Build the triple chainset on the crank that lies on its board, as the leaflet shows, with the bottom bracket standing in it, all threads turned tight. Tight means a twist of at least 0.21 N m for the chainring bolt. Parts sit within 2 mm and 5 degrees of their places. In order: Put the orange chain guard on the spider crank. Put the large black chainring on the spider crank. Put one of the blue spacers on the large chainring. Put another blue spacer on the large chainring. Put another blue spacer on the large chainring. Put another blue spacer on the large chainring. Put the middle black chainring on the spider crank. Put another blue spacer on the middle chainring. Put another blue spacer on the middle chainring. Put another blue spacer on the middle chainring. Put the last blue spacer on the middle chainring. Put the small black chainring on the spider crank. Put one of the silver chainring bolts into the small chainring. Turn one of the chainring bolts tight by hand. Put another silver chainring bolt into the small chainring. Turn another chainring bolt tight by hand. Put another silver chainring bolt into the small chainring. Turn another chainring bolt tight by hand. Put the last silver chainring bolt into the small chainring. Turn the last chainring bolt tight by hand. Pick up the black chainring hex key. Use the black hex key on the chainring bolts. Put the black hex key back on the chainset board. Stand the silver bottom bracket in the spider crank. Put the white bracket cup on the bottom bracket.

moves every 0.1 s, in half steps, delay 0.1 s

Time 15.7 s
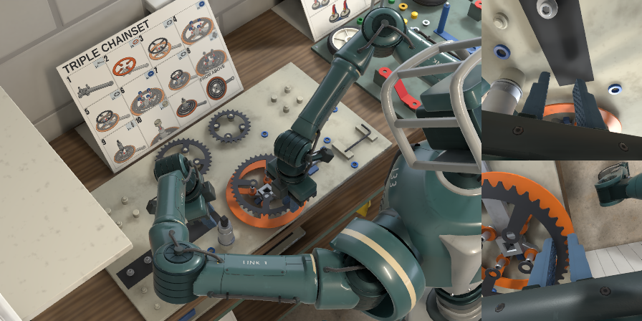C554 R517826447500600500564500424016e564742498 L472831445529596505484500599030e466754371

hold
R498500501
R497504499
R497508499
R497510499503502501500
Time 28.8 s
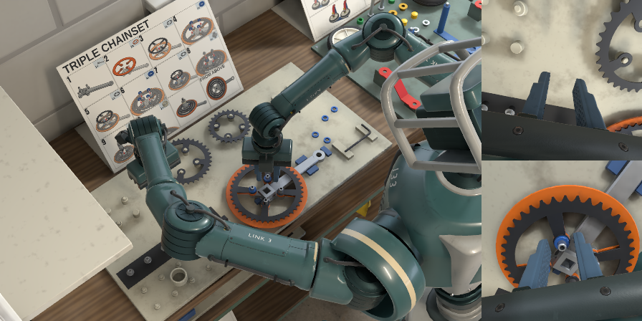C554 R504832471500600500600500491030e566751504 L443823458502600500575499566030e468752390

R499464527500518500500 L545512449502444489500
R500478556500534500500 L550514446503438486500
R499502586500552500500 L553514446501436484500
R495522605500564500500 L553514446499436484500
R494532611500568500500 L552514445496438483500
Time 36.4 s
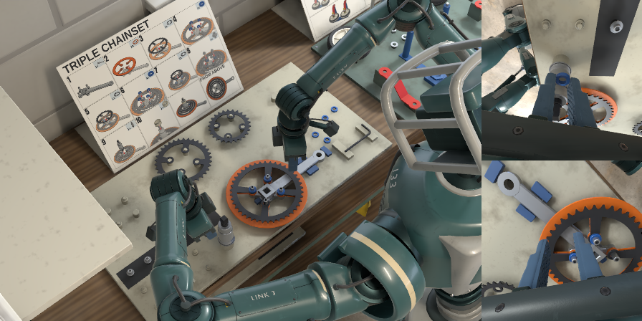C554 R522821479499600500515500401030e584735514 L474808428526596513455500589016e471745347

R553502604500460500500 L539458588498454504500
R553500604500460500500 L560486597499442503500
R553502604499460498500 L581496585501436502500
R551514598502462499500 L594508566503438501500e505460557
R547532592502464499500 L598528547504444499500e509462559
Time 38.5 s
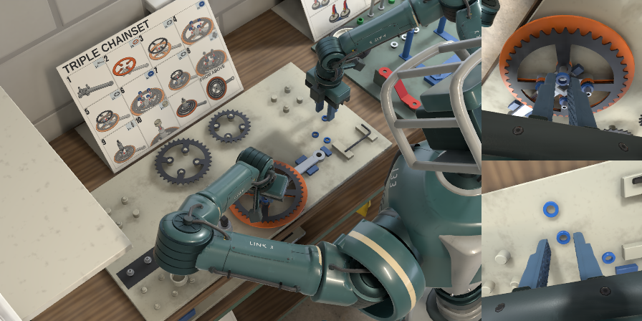C554 R543834520500600500564500423030e610746527 L504826455511596528406500535016e468742378

L500510500
L500510500
L500510500
L500510500
L500510500
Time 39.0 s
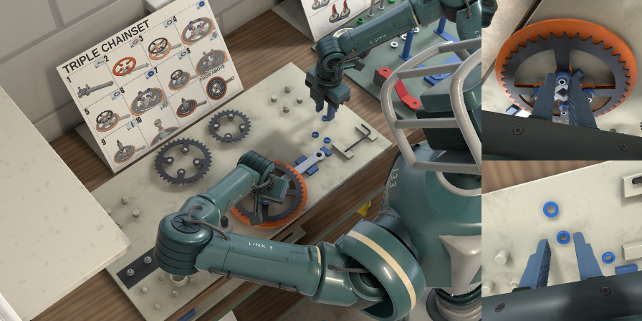C554 R543834520500600500564500423030e610746527 L504829455510595528406500535016e468743379

L500508500
hold
hold
L500500500500500500520
hold
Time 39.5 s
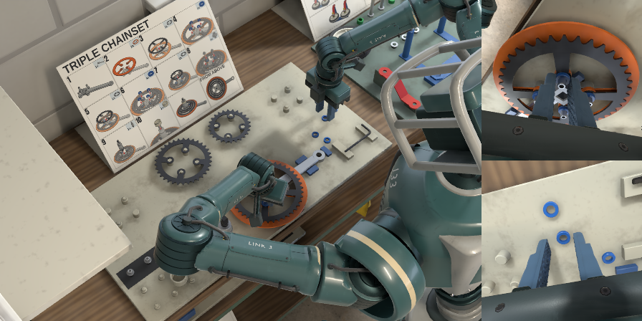C554 R543834520500600500564500423030e610746527 L504830455510595528406500535016e468744379

hold
hold
L500498500
L500482500
L497466502
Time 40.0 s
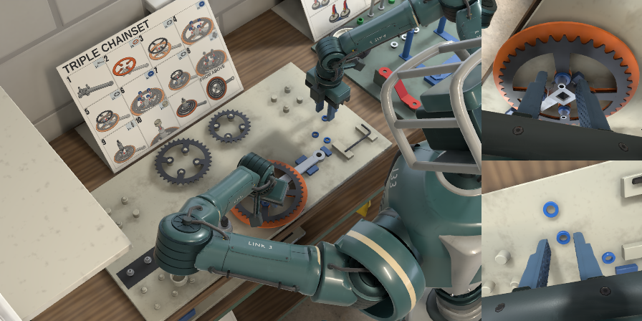C554 R543834520500600500564500423030e610746527 L504830455510595528406500535036e468744379

L484460509497506502500
L464464518492512506500
L437482532488522511500
L413504543485532513500
L402514548482536513500
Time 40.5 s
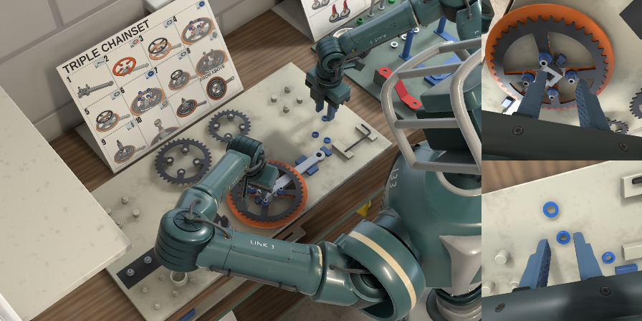C554 R543834520500600500564500423030e610746527 L494822460507598521412497547036e469742383

L401516547482538513500e510518564
L403516546484538511500e515522570
L407516545482534510500
L430520536486526507500
L454522525492518506500
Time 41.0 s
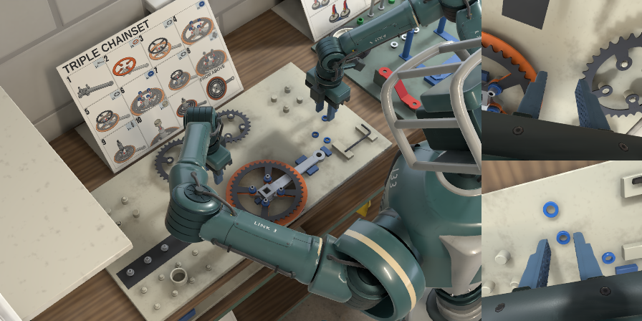C554 R543834520500600500564500423030e610746527 L470826472503600504430499571036e472747398

L475516510496510505500
hold
hold
hold
L498508501
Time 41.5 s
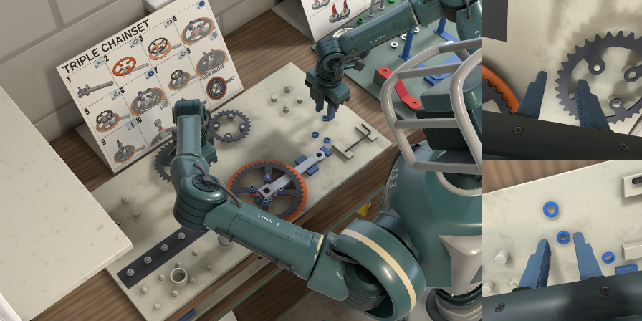C554 R543834520500600500564500423030e610746527 L464829475500600500436500577036e474751404

L498516504
L499520503
L500518500
hold
L500504500
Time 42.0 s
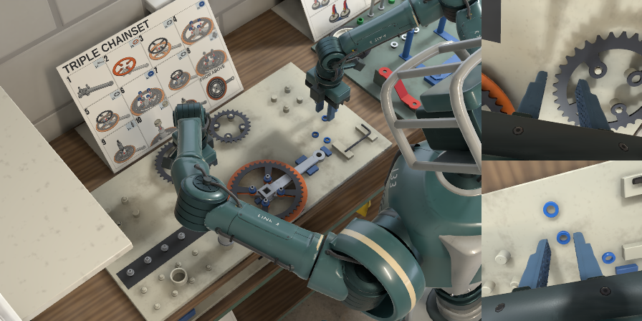C554 R543834520500600500564500423030e610746527 L464833475500600500436500577036e474753405

L500500500502500499500
L500500500
hold
L501500502500500500464
hold
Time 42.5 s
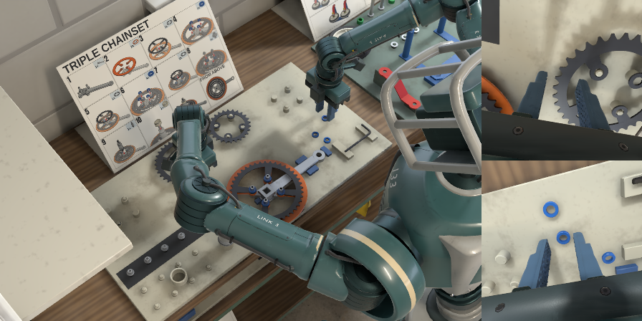C554 R543834520500600500564500423030e610746527 L463833475500600500436500577036e474753404

L500500500
hold
hold
hold
hold
L500492500
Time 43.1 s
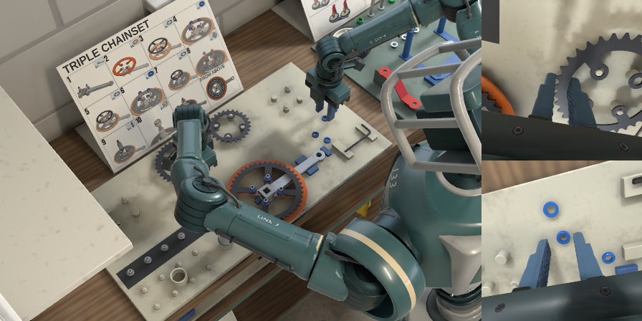C554 R543834520500600500564500423030e610746527 L464833475500600500436500577016e474753405

L500482500
L498474501
L500474500
L500482500
hold
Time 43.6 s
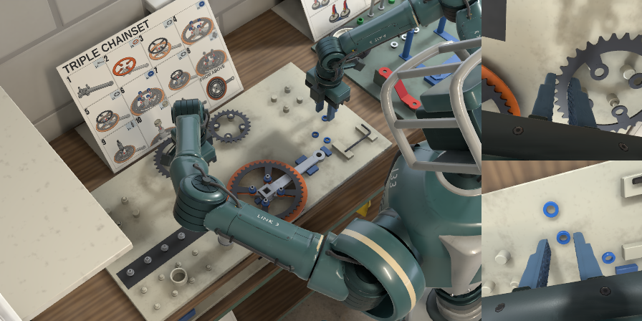C554 R543834520500600500564500423030e610746527 L463828475500600500436500577016e474751404

hold
hold
L522496490
L547492480
L569490467
L586488460e495462472
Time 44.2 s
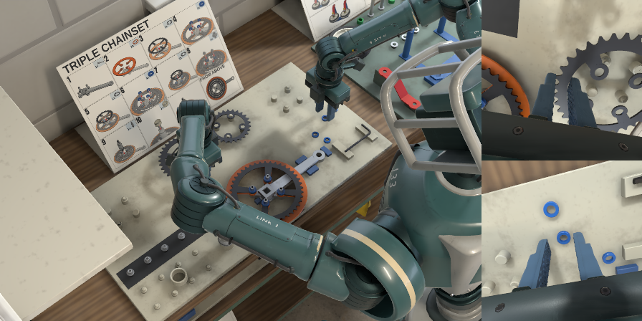C554 R543834520500600500564500423030e610746527 L470827472500600501436500577016e472747399

L595486454
L596486453
L597488454
L597486454
L596488456
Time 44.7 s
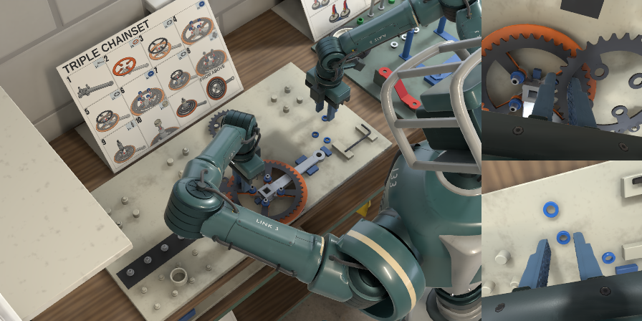C554 R543834520500600500564500423030e610746527 L493824461500600500436500577016e472740394

L588490459500500500500e512472506
L570500468
L546508478
L522508490
hold
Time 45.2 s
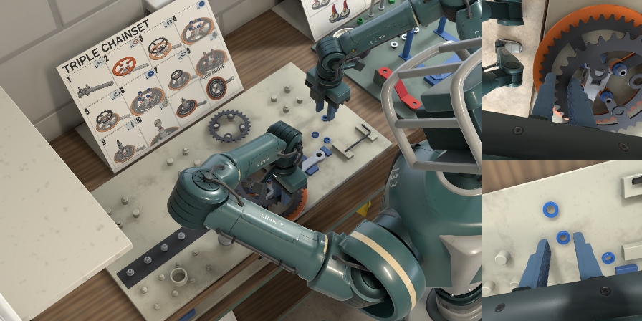C554 R543834520500600500564500423030e610746527 L514824450500600500436500577016e474735396

hold
hold
R500502500 L500502500
R501504497 L500506500
R501508497 L500510500501498502500
R502508499 L500512500
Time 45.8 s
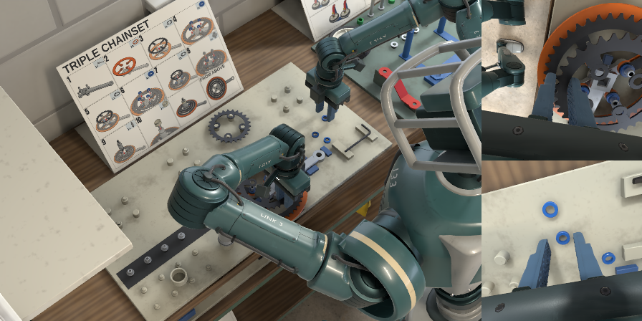C554 R543835520500600500564500423030e609746527 L514825450500600500436500577016e474735396

R502508499 L502512499
R502508499 L500510500
R500510500 L500510500
R500510500 L500508500500498500500
R500508500 L500508500
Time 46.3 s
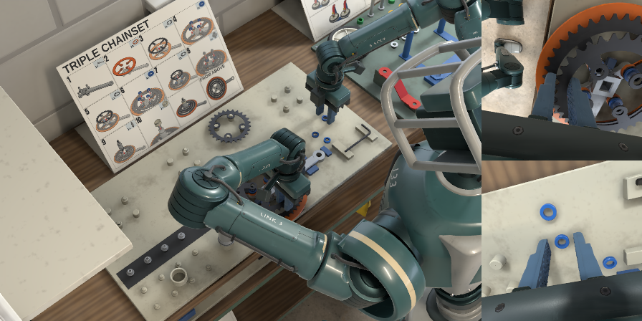C554 R543837520500600500564500423030e609747527 L515828450500600500435500576016e474737398

L500508500
L500508500
L500508500
L500506500
hold
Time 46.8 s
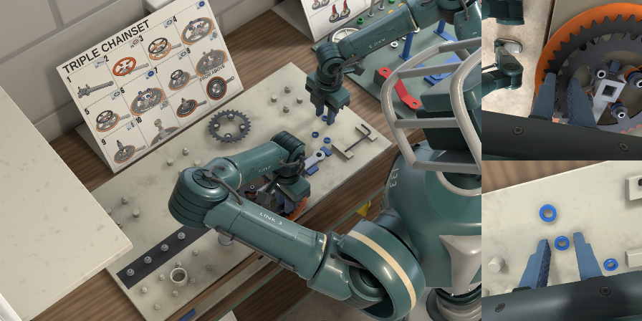C554 R543838520500600500564500423030e609747527 L515830450500600500435500576016e474739398

hold
R500500500500502500470 L500502500500500500510
L500502500500500500509
hold
hold
